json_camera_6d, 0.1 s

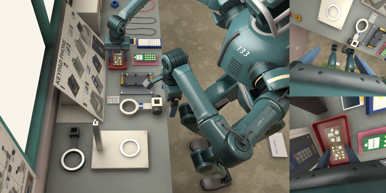R -125 -180 1521, -4 56 83, 100 1 5, 49. L 81 11 1135, -3 56 82, -18 -81 55, 110. Base. Camera 1177, 3 -56 -82
{"right": {"position": [-0.125, -0.180, 1.521], "rotation": [-0.021, -0.827, 0.562, 0.999, 0.006, 0.046], "gripper": 0.049}, "left": {"position": [0.081, 0.011, 1.135], "rotation": [-0.983, 0.132, -0.131, -0.183, -0.815, 0.550], "gripper": 0.110}, "base": [0.000, 0.000, 0.000]}

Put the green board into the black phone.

{"right": {"position": [-0.125, -0.186, 1.511], "rotation": [-0.021, -0.827, 0.562, 0.999, 0.006, 0.046], "gripper": 0.058}, "left": {"position": [0.081, 0.011, 1.135], "rotation": [-0.983, 0.132, -0.131, -0.183, -0.815, 0.550], "gripper": 0.110}, "base": [0.000, 0.000, 0.000]}
